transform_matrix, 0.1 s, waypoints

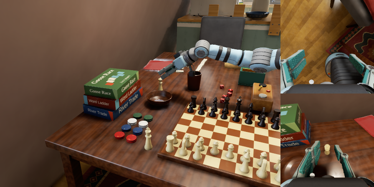R 415 -780 109, 43 -65 -62, -84 -55 0, 44. L 552 212 -3, 0 0 -100, 0 -100 0, 120. Camera 875 189 510, -28 -86 -43, -94 33 -3
right matrix: 0.342 -0.836 0.430 0.415 -0.520 -0.549 -0.654 -0.780 0.783 0.000 -0.623 0.109; gripper: 0.044
left matrix: 1.000 0.001 -0.001 0.552 0.001 -1.000 0.000 0.212 -0.001 0.000 -1.000 -0.003; gripper: 0.120

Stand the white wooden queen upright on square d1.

right matrix: 0.301 -0.835 0.460 0.421 -0.463 -0.549 -0.695 -0.789 0.834 -0.004 -0.552 0.102
left matrix: 1.000 0.001 0.000 0.552 0.001 -1.000 0.000 0.212 0.000 0.000 -1.000 -0.003
